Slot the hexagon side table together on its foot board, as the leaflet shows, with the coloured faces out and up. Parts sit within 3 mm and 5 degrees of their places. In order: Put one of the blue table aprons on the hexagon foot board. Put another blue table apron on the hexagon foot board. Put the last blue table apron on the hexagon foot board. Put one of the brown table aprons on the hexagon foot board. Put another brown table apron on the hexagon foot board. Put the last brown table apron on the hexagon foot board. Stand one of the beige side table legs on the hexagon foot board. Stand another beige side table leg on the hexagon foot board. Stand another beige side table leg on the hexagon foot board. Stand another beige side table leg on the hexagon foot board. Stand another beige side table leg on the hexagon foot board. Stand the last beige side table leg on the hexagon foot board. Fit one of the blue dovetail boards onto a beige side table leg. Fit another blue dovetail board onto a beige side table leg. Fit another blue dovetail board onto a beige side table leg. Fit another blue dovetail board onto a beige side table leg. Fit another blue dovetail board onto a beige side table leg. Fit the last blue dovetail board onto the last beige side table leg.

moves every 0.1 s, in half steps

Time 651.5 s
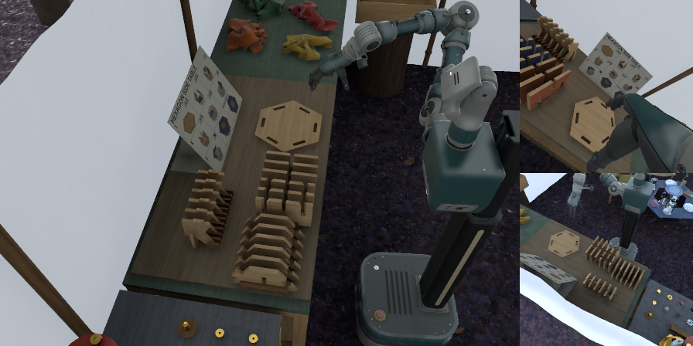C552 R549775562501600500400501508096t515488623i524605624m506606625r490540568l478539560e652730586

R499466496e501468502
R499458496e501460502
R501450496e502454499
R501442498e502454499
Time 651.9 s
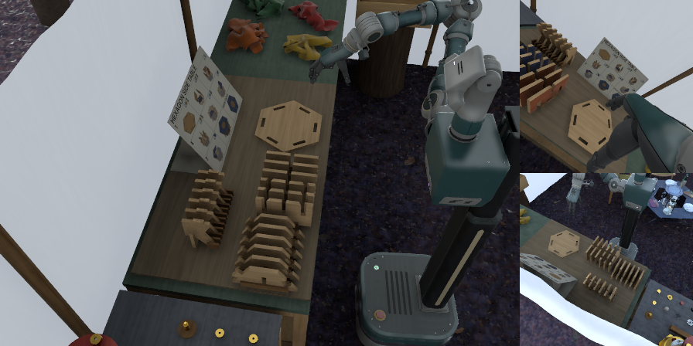C552 R549767562501600500400501508096t515488623i524605624m506606625r490540567l478539559e652722586

R501442498e502456499
R501448498e501458502
R501454498e502458501
R499454498e502458501
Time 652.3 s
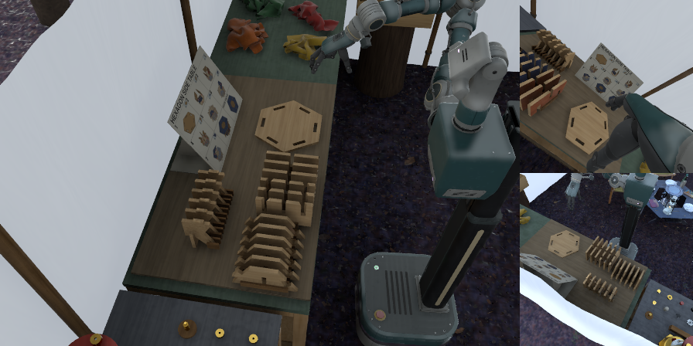C552 R549756562501600500400501508096t515488623i524605624m506606625r490540567l478539559e652713586

R499458498e502458499
R501458498e502460501
R501456498e502458501
R501452496e502456501
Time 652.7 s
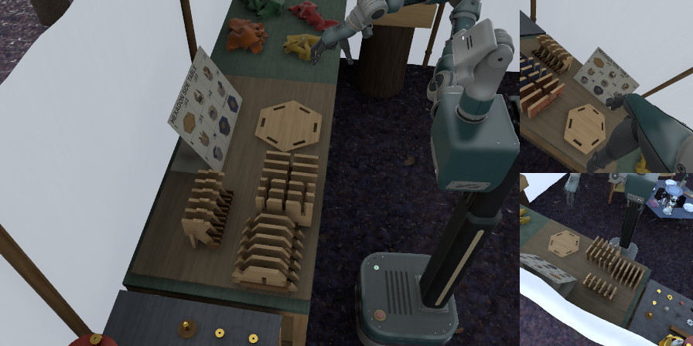C552 R549747562501600500400501508096t515488623i524605624m506606625r490540567l478539559e652704586

R501452496e502456499
R501454496e502460501
R501456498e502460501
R501454498e502458501
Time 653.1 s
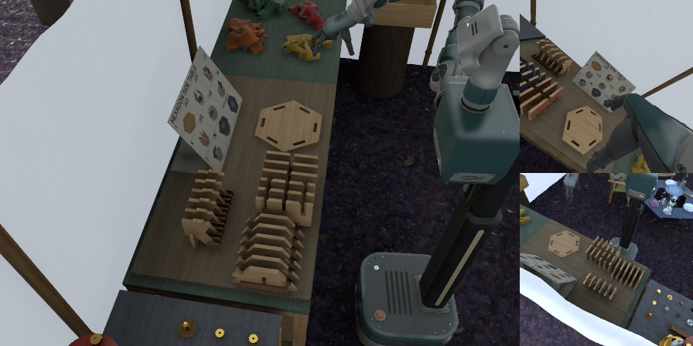C552 R549738562501600500400501508096t515488623i524605624m506606625r490540567l478539559e652695586

R501454498e502456501
R501450498e502456501
R501452496e502456501
R499452496e502456499
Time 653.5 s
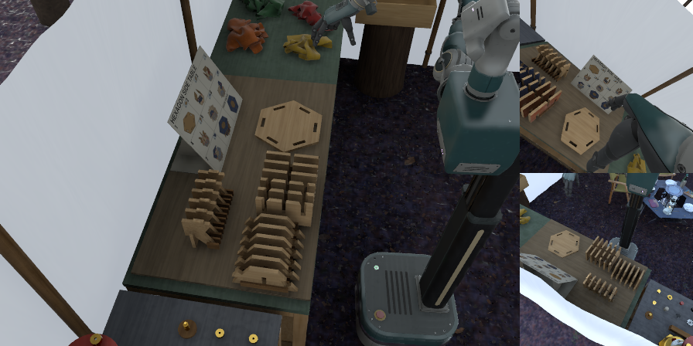C552 R549729562501600500400501508096t515488623i524605624m506606625r490540567l478539559e652685586

R501458496e502460499
R501458498e502462501
R501462498e502462501
R501468498e502462501
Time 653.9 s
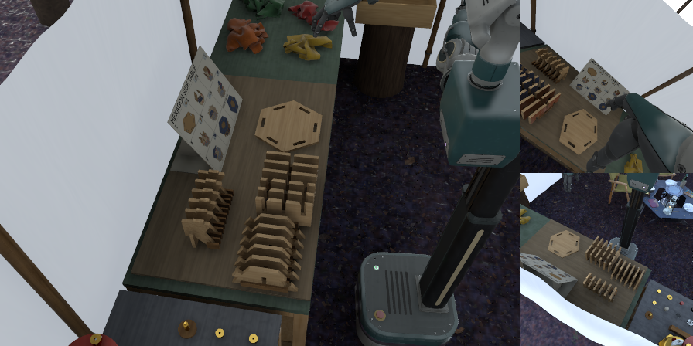C552 R549721562501600500400501508096t515488623i524605624m506606625r490540567l478539559e652677586

R501478498e502472501
hold
R501496496
hold
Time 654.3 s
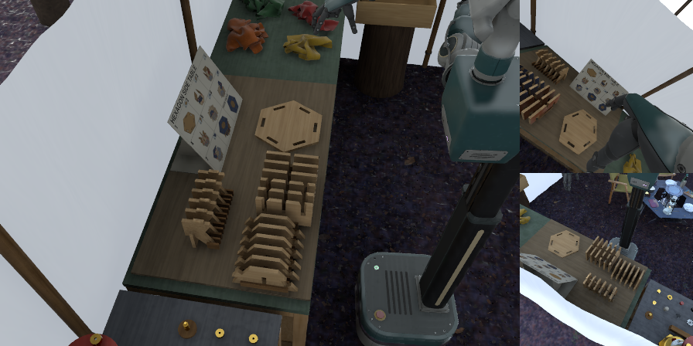C552 R549719562501600500400501508096t515488623i524605624m506606625r490540567l478539559e652673586

hold
hold
Re500512506
Re494536518
Re489558528
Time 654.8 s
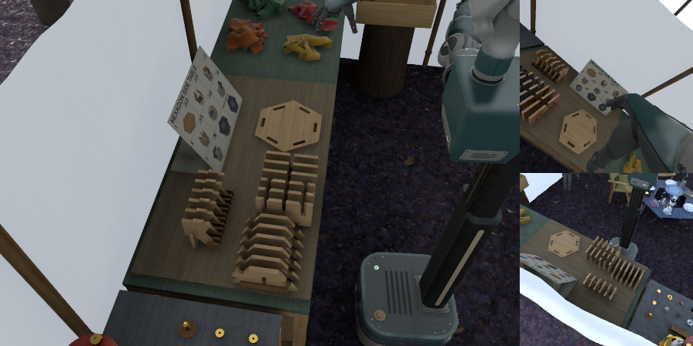C552 R549719562501600500400501508096t515488623i524605624m506606625r490540567l478539559e651675587

Re483568529
R499498498e480566526
Re479562522
Re480556518
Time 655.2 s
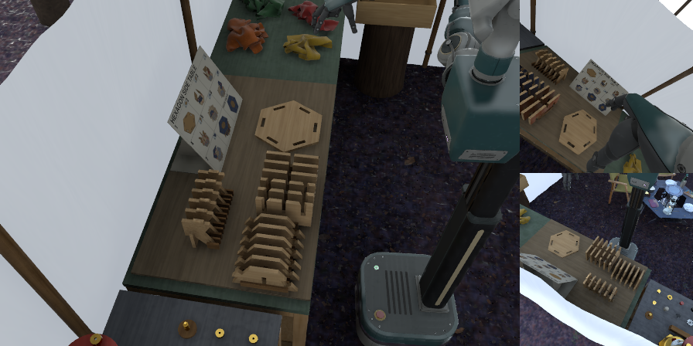C552 R549719562501600500400501508096t515488623i524605624m506606625r490540567l478539559e647689593

R499502490t500505501i500491501m500494500e481544513
R492510479502496499500t500511501i500486501m500489500
R483524461500490500500t500511501i500487500m500488500
R471540439500482500500t500512500i500489500m500488500
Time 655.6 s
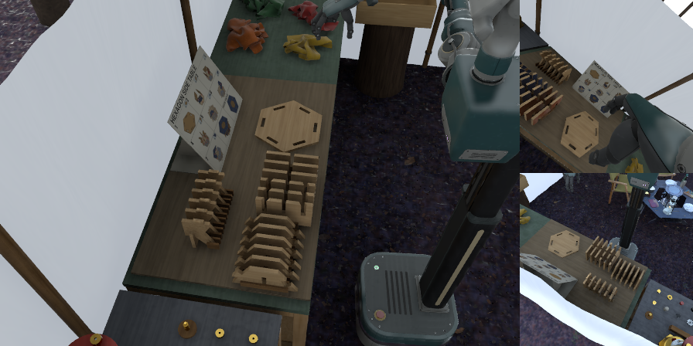C552 R547722558501600500400501504078t515499624i524590625m506594625r490540567l478539559e641697595

R462552421500476500500t500512500i500488500m500488500
R455562411500470500500t500512500i500488500m500488500
R452564407500466500500t500512500i500488500m500488500
R454564405501462502500t500511500i500488500m500488500
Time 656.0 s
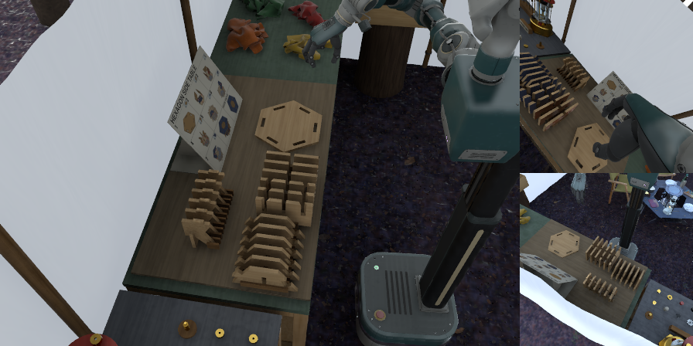C552 R538735540501600500402501482047t515514624i524575625m506578625r490540567l478539559e620718596

R456564404501460502500t500510500i500488500m500488500
R458566404501458502500t500510500i500495500m500489500
R458564406500456500500t500510500i500496500m500495500
R456564406500456500500t500503500m500496500
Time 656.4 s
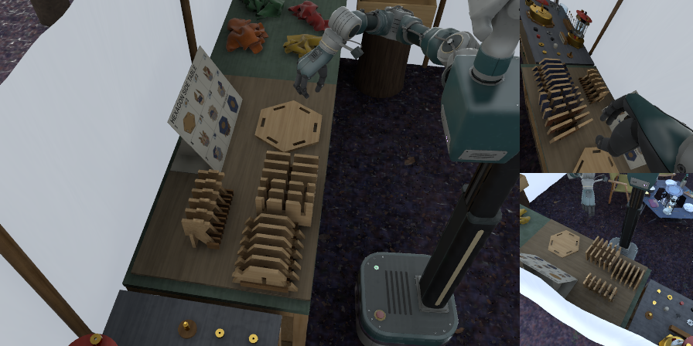C552 R529748522501600500411501454025t515527625i524566626m506567625r490540567l478539559e602733588

R454564407501456502500t500501500i500499500m500499500
R456566406501456502500t500504499i500497499m500496499r500501499
R456566406499454502500t500502500i500499500m500499500
R456566406498454501500t500503499i500499499m500498499r500500499
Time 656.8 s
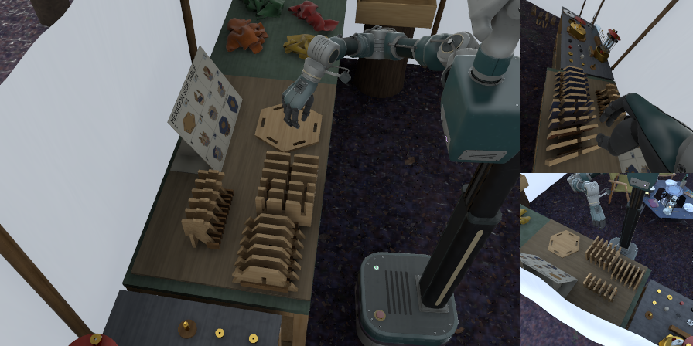C552 R519762503500600500430500429020t515529624i524564625m506564625r490541566l478539559e589744577

R456564406500456500500t500500501i500501500m500501500
R457564408501458502500
R457568410499460502500r500500501
R458572412499460502500
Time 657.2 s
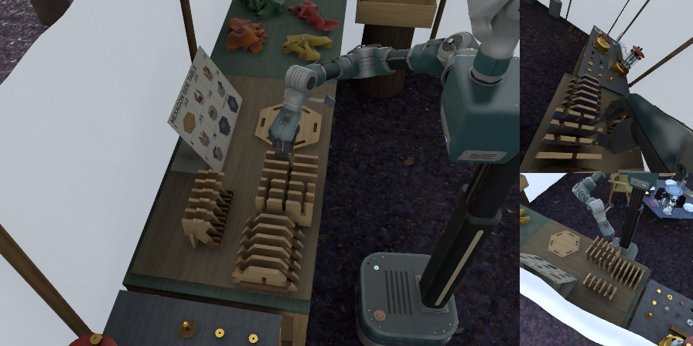C552 R510776485500600500454500411021t515529625i524564625m506565625r490540566l478539559e577751562

R461578417501462502500t500500499
R465586424501464502500
R472594441501470502500
R481598460499474502500
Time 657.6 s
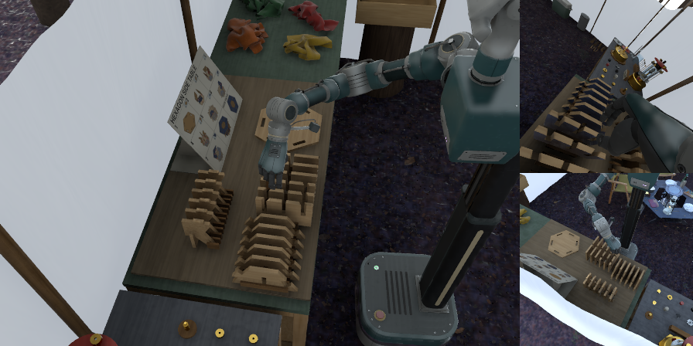C552 R503794471500600500476500403021t515529624i524564625m506565625r490540566l478539559e569756547

R492586477500480500500
R499562490
R501534496501496502500
hold
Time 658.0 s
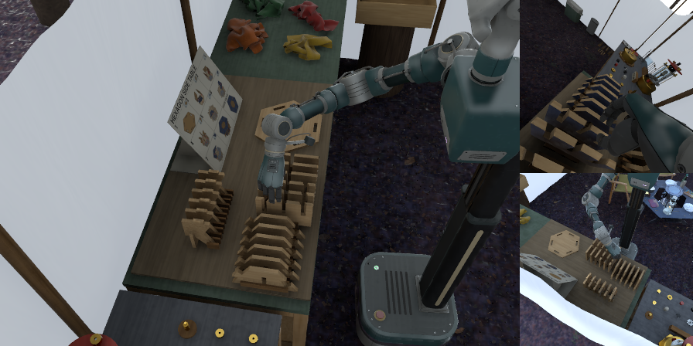C552 R503805470500600500483500401021t515529624i524564625m506565625r490540566l478539559e569760542

hold
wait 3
R503496497
hold
hold
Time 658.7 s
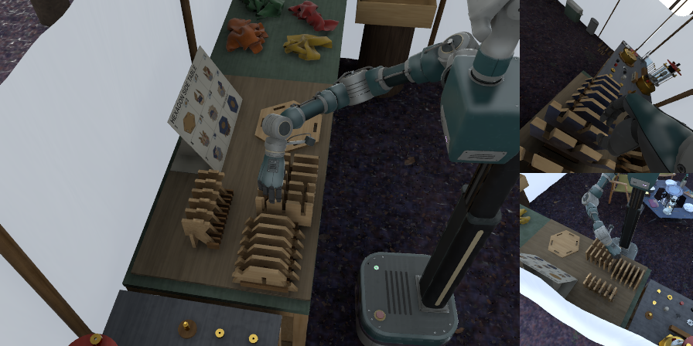C552 R503805469500600500483500401021t515529624i524564625m506565625r490540566l478539559e569760542

hold
R503506497
R503514497
R503528497
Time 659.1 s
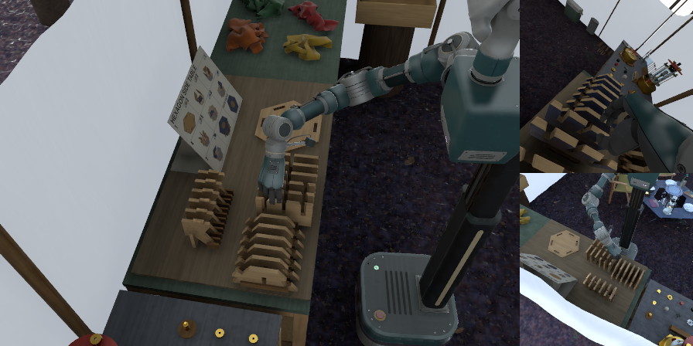C552 R503807469500600500483500401021t515529624i524564625m506565625r490540566l478539559e570761542

R501538498
R501542498
R501536498t500502500i500498500m500498500
R501522498502500499500t500504500i500496500m500496500
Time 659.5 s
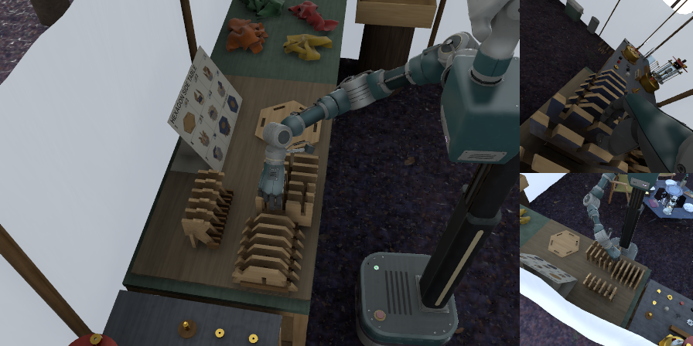C552 R503815469500600500483500401019t515530624i524563625m506564625r490540566l478539559e571763540

R501512498m500496500
R501504498500500500500t500503500i500496500m500496500
Rt500503500i500496500m500496500
Rt500503500i500496500m500496500
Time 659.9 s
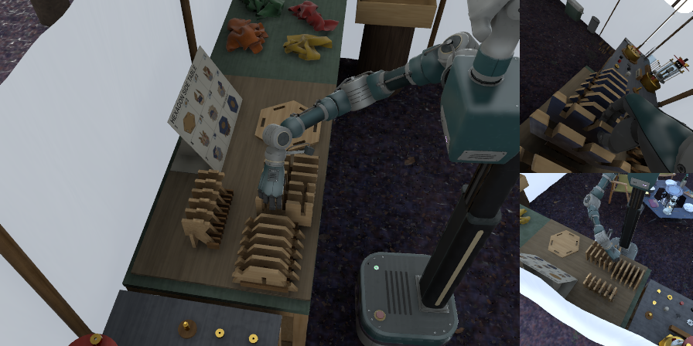C552 R503816469500600500483500401010t515533624i524558625m506559625r490540566l478539559e571763539

Rt500499500i500495500m500495500
Rt500503499i499499499m500499499r500500499
R501496498t501511497i499497499m500497498r500500497l501500498
R501488498t502519494i499495498m500495497
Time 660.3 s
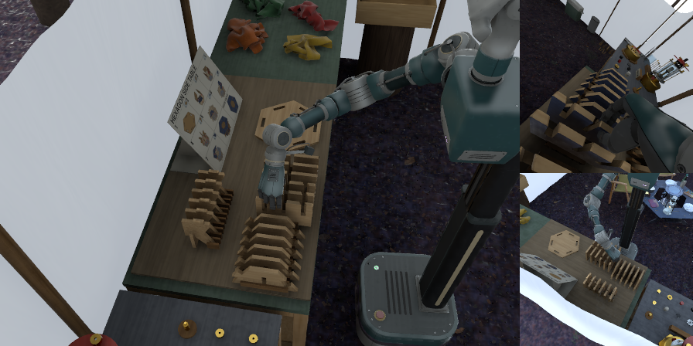C552 R503815469500600500483500401008t516534624i524558625m506558625r490540564l479539558e571763539

R503474497t502518494i499492497m500493497r500500497l501500497
R503458497t501517494i498490496m499491496r500500497
R502438499r500500497l501500498e486476516
R502414499r500500497l500500498
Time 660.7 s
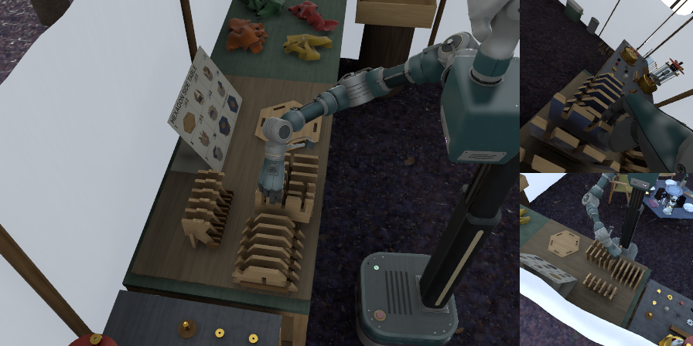C552 R503806469500600500483500401007t515535624i523557625m506557625r490540561l479539555e570761541

R502392499r500500497l500500498
R504376499
R511378518499502498500r500501497l500501498
R521394548499508498500
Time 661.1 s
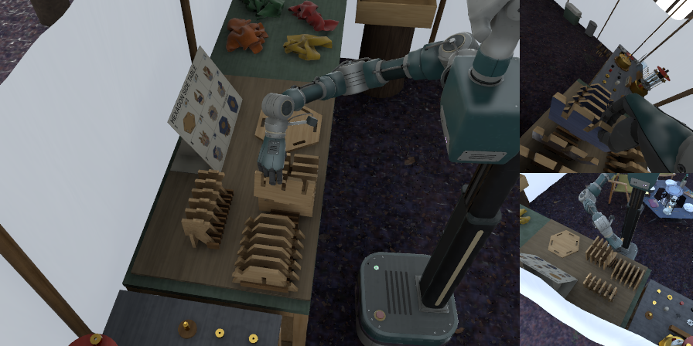C552 R504783471500600500482500402007t515535624i523557625m506557625r491540558l479540553e566753545

R533426584499518498500
R542462609499530498500r499501499l500501499
R547488620499540498500
R547498622499546498500
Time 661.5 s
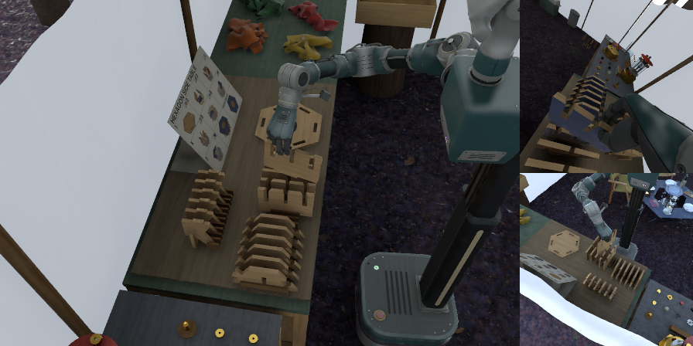C552 R512775494501600499461500408007t515535624i523557625m506557625r490541557l478541552e577751563

R547500620499550496500r500502499l500501499
R545500621499552496500e607470589
R545498622499554496500
R545498622499558498500
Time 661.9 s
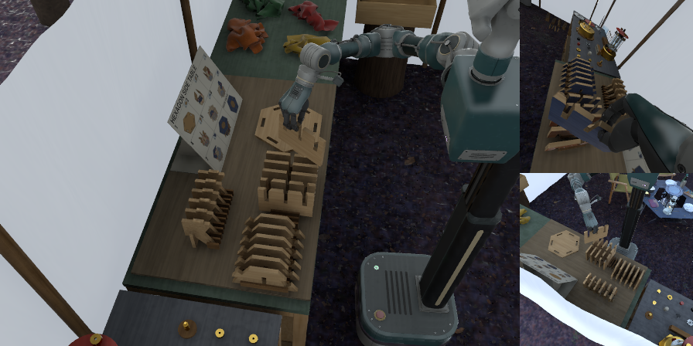C552 R520775519502600498430500428007t515535624i523557625m506557625r490543556l478542551e598745581

R547500622498560499500
R547500622498558499500
R547500622497558497500
R545498621499558498500
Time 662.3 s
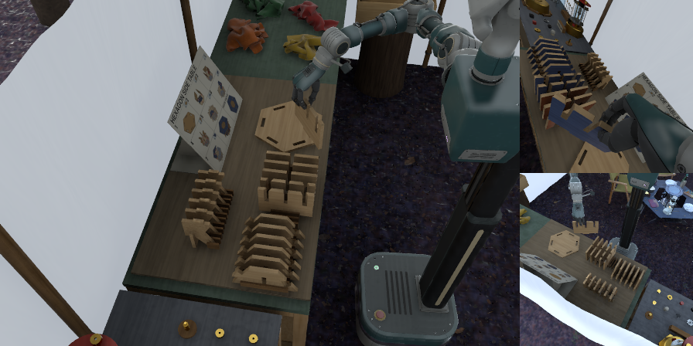C552 R529776544502600495407500463007t515535624i523557625m506557625r490543556l478542551e621730594

R545498621499556498500
R547498620498552499500
R547502622498550499500e546344494
R545510622500546500500
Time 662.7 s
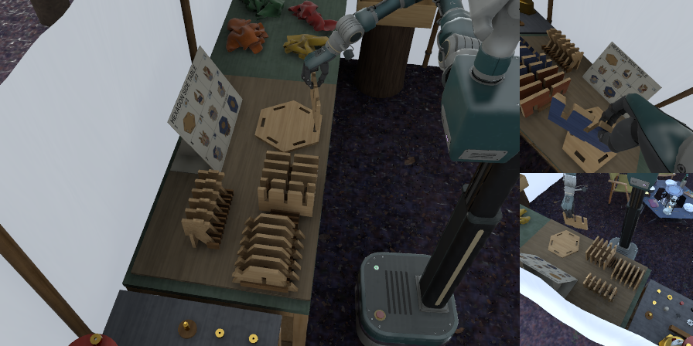C552 R538776569500600494400500498007t515535624i523557625m506557625r490543556l478542551e634699596

R539532608500538500500
R533568584500528500500
R522600552500518500500
R512618522
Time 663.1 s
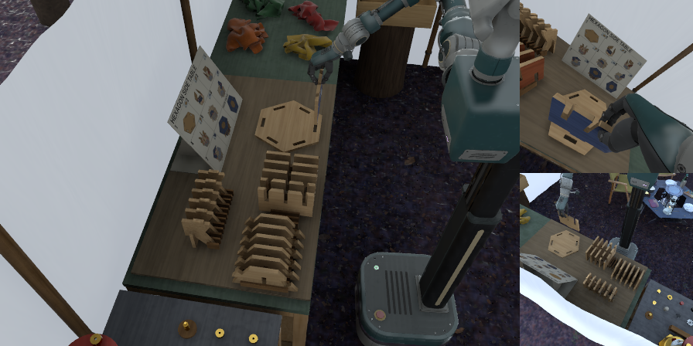C552 R544791585499600494401500516007t515535624i523557625m506557625r490543556l478542551e636694595

R502610501
R500588494
R501558496
R503532495
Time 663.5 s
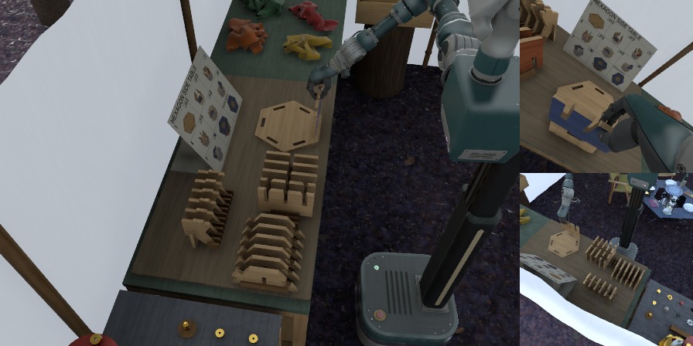C552 R543808585499600494401500516007t515535624i523557625m506557625r490543556l478542551e633709597

R503514497
hold
hold
R501498498500502500500
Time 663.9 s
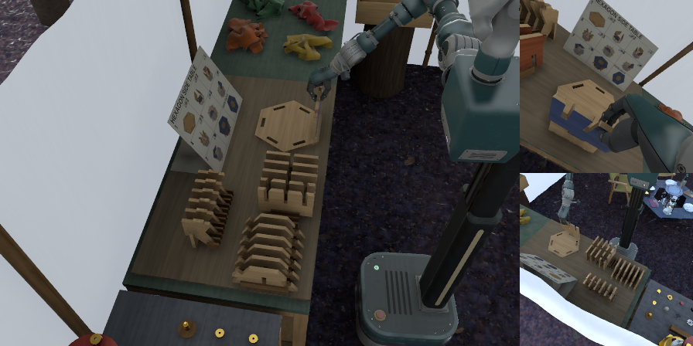C552 R544809585499600494401500516007t515535624i523557625m506557625r490543556l478542551e633710597

hold
hold
hold
R503500495t500517494m500493497
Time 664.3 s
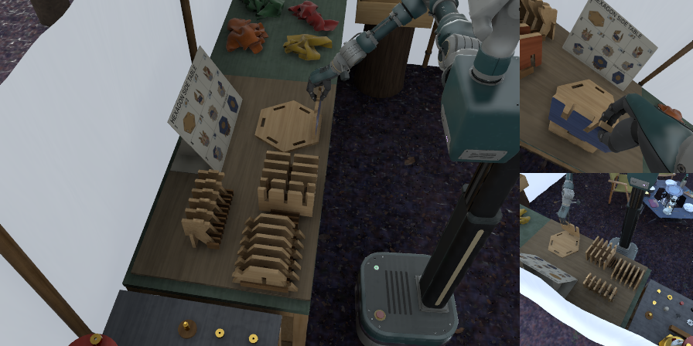C552 R543809585499600494401500517007t515535624i523557625m506557625r490543556l478542551e633710597

R503502495
R501506496498498501500
R499508496
R498510494499498502500
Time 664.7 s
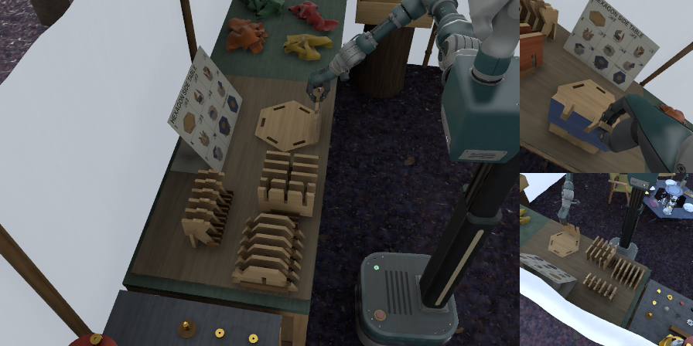C552 R543811585499600493401500516007t515535624i523557625m506557625r490543556l478542551e632712597

R500510494
R503510495
R503510497
R503512497
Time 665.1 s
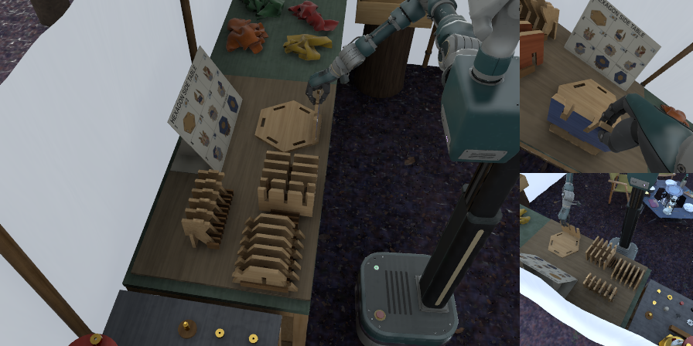C552 R543813585498600493401499516007t515535624i523557625m506557625r490543556l478542551e632714597

R503512497
R503510495
R501506498
R501504498
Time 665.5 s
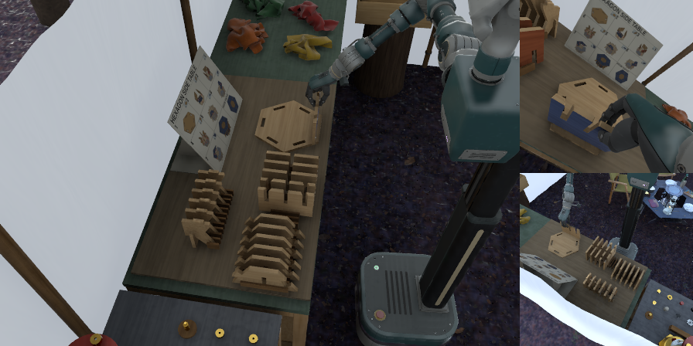C552 R543815585498600493401499515007t515535624i523557625m506557625r490543556l478542551e631716596

hold
R503500497
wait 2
Rt501511497i499495498m500495498
R503498497t500502500i500499500m500499500
R503490497t500499500i500501500m500501500
R503476495t500499500i500502500m500502500
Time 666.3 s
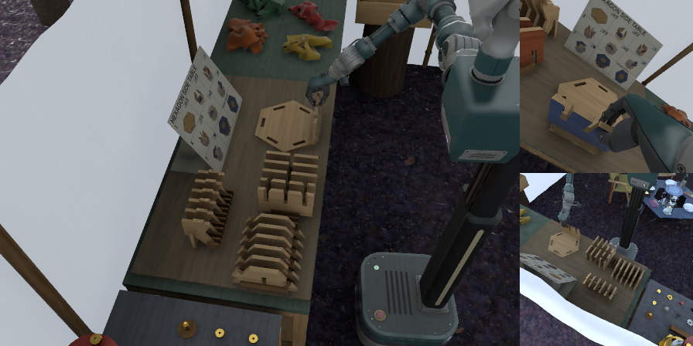C552 R543815585498600493401499516010t515533625i524558625m506558625r490543556l478542551e632716597

R500448494500496500500t500499500i500502500m500502500
R498424484500490500500t500498500i500503500m500502500
R485420450502478499500t500495500i500506500m500507500r500498502l500499502
R469434409502466499500i500506500r500499504l500499503
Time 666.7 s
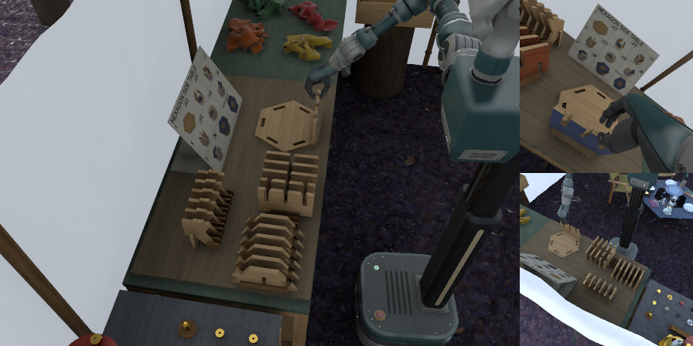C552 R541802581499600494400499509016t515531625i524562625m506562625r490543556l478542551e633708597

R459462378502454499500r500497504l501498506
R455484369502448501500t501500500i500501500m500499500r500499506l501499503
R454496365502444501500t500501500i500499500m500499500r500500504l501498503
R453498363502442501500r500500504l501499503
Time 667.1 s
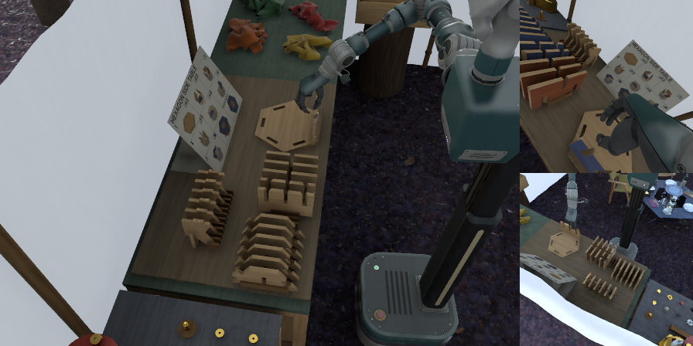C552 R533798557501600495403500475022t515529624i524565625m506565625r490540563l479540556e627722596

R453498363502438501500
R453500363504436501500r500500502l500500502
R452498366505436503500e402576452
R454498365503438503500
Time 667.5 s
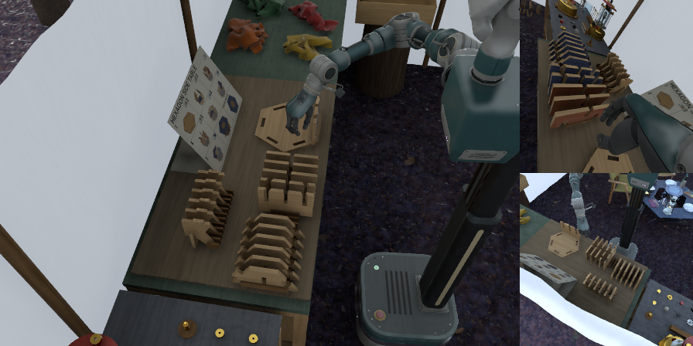C552 R523798529502600498423500436021t515529624i524565625m506565625r490540566l479539559e610742587

R454498367503438503500
R456500365501440502500
R454500365501444502500
R454504367501448504500
